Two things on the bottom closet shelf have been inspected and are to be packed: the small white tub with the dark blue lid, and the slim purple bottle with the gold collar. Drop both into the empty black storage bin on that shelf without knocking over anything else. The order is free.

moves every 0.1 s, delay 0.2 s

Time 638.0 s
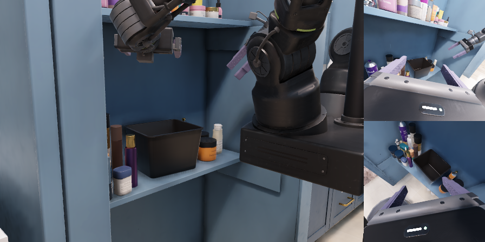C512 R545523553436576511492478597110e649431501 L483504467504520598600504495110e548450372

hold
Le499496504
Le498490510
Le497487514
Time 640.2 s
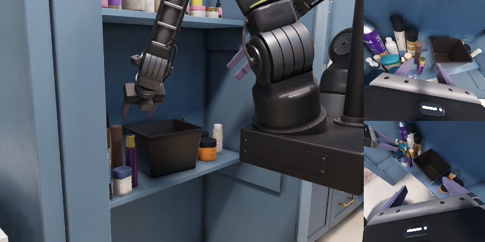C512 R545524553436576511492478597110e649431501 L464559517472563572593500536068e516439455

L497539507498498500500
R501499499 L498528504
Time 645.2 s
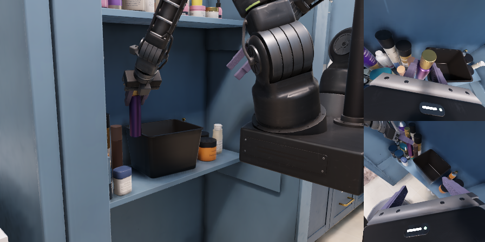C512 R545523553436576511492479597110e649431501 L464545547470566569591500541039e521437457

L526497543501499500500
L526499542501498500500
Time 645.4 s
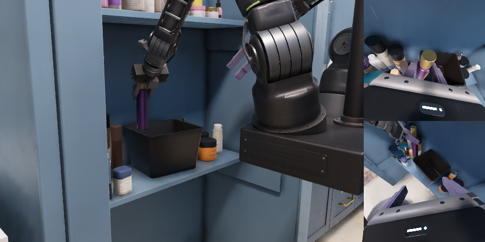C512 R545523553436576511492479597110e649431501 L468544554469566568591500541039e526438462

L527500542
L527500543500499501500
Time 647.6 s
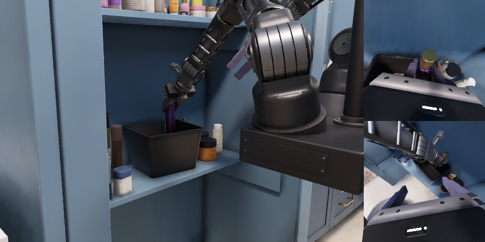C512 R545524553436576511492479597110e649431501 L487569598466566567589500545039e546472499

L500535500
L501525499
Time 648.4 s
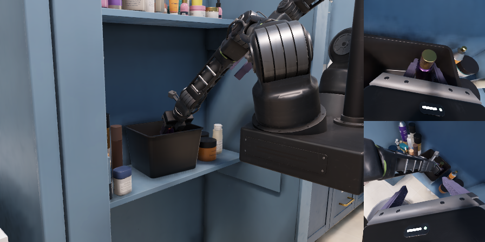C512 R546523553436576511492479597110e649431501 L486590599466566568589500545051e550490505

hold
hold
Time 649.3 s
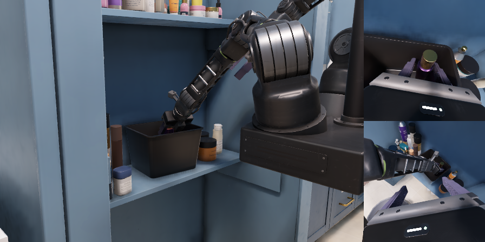C512 R545524553436576511492479597110e649431501 L486590599466566567589500545054e550490505

L504482491
L507471487
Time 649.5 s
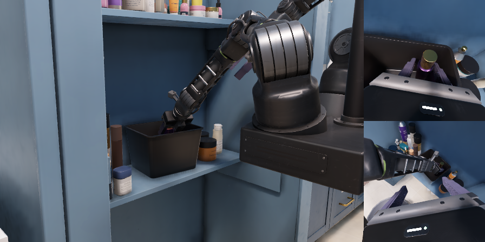C512 R545524553436576511492479597110e649431501 L486589598466566567589500545054e551488504

L508464483
L508460478500499500500
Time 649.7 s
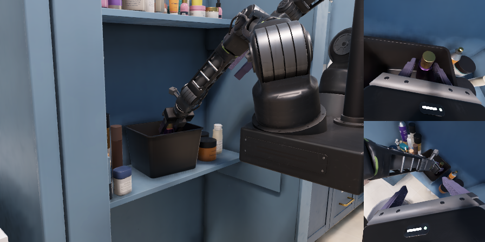C512 R545524553436576511492479597110e649431501 L488583596466565568589500545054e553482503

L507462472499496499534
R500499499 L502472461498491499500e525471482
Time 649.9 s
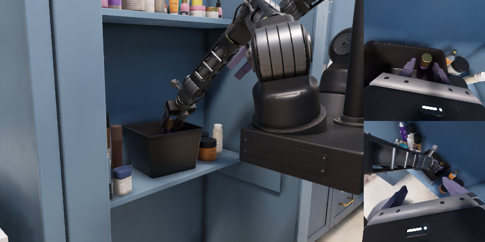C512 R545524553436576511492479597110e649431501 L490573590465565567589500546054e556473499

L496484450497487498500e533483485
L493492445497484498500e530488486
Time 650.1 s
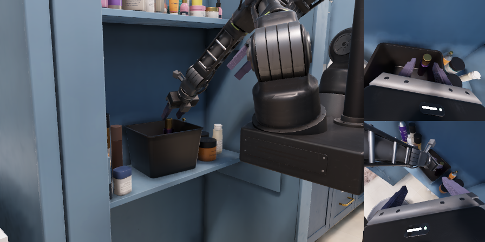C512 R545524553436576511492479597110e649431501 L490568580461567563585500553061e561466495

L490498443497482498500e526492488
L489501442497481497500e520492488
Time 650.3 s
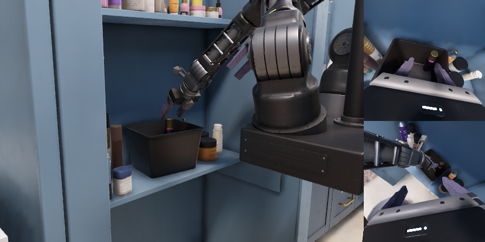C512 R546523553436576511492479597110e649431501 L489566571456569558580499560075e568464492

L490501441497481497500e513490488
L490502442497481497500e507488488
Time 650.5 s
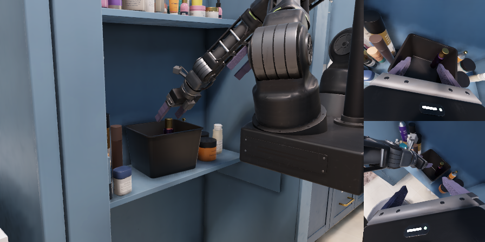C512 R546524553436576511492479597110e649431501 L487566559450571550570499571088e573462490

L489503443497481497500e501487490
L486508446497481496500e495491496
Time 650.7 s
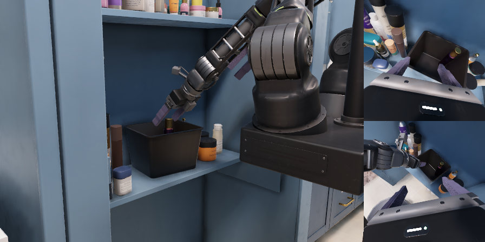C512 R546523553436576511492479597110e649431501 L485567546446573542560499580088e575460487

L482514450497481496500e488497503
L477521456497481496500e480504510
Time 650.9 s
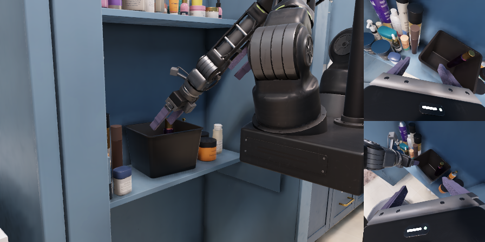C512 R546523553436576511492479597110e649431501 L481569532442576530545499590088e575458486

L475527462498481496500e474510516
L473531471499484497500
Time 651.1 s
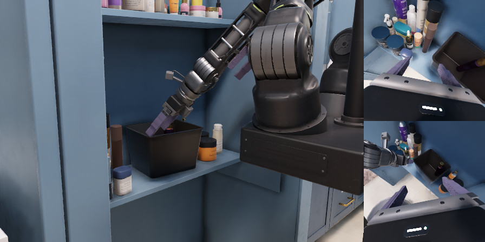C512 R546523553436576511492479597110e649431501 L475575523441578520531500595088e571459488

L474531479499487497500
L480525486500490497500
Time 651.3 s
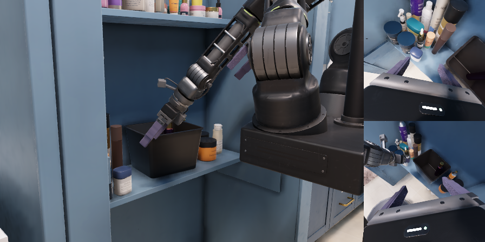C512 R545523553436576511492479597110e649431501 L471580518440579514522500598088e564462492

L487516492500494498500
L494507496500497500500
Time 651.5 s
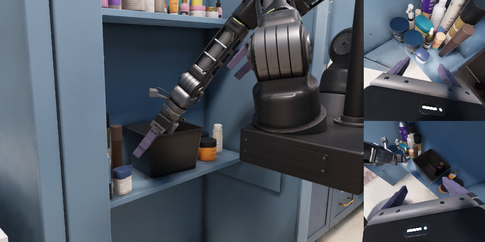C512 R545524553436576511492479597110e649431501 L466586515442581509514499599088e558466496

L499502498
L500499499500500500500
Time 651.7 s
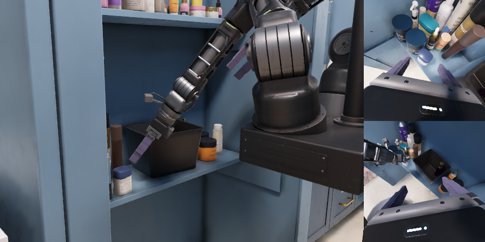C512 R545523553436576511492479597110e649431501 L464588514441581507511500599088e556467497

hold
hold
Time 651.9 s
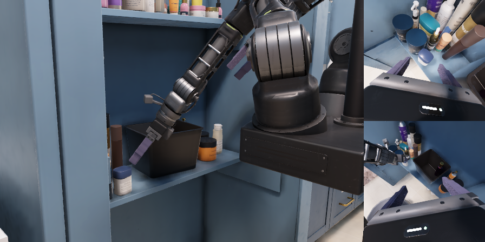C512 R545523553436576511492479597110e649431501 L464588514441581507511500599088e556467497

L496506501
L491512502500499500500
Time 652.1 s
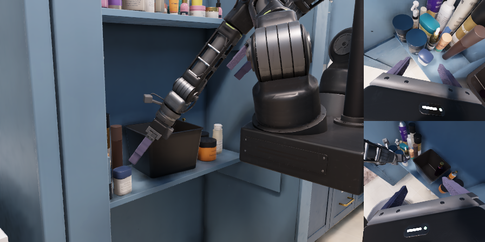C512 R545523553436576511492479597110e649431501 L464588514442581507511500599088e555467497

L485519502
L481524503500498500500
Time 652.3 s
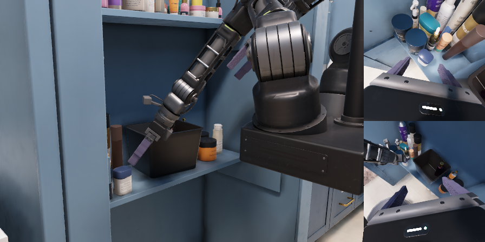C512 R545523553436576511492479597110e649431501 L461592515442581506510500599088e553470498

L482523502
L486519501
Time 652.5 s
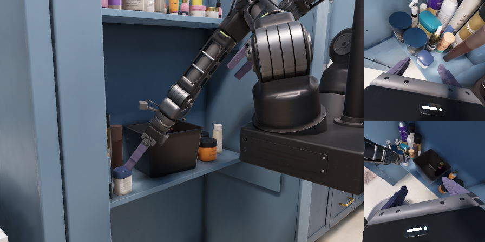C512 R545523553436576511492479597110e649431501 L457598516441581505509500600088e549475500

L490514500
L492510500
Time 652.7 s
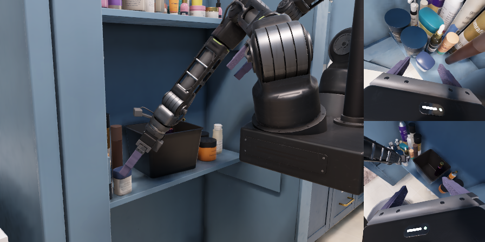C512 R545523553436576511492479597110e649431501 L454602516442581505509500600088e546480502

L495505500
hold
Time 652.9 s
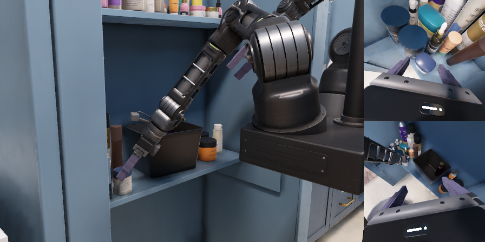C512 R545523553436576511492479597110e649431501 L452604516441581505509500600088e545483503

hold
L500499499500500500460
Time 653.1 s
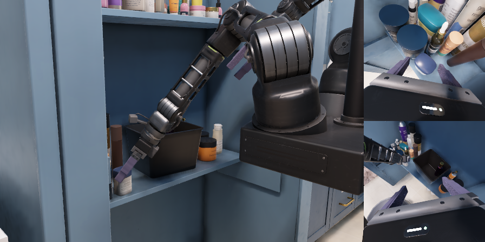C512 R545523553436576511492479597110e649431501 L452604516441581505509500600088e544483503

L500500499500500500460
L501500500500500500460
L501499500
L500499499
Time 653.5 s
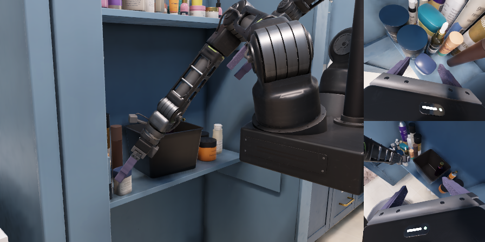C512 R545523553436576511492479597110e649431501 L452604516442581505509500600088e544483503

L500499499500500500460
L500499499500500500460
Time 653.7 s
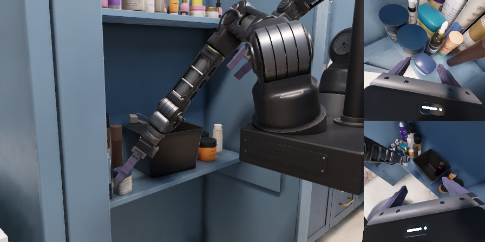C512 R545523553436576511492479597110e649431501 L452604516441581505509500600072e544483503

L500500499500500500460
L500500499501500500490
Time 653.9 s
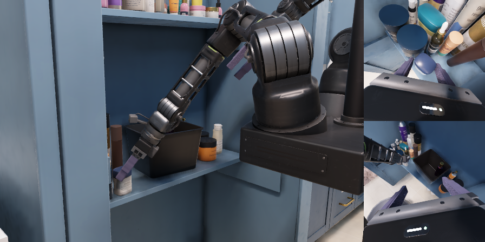C512 R545523553436576511492479597110e649431501 L452604516441581505509500600062e544483503

L500500499500500500490
L500500499500500500490
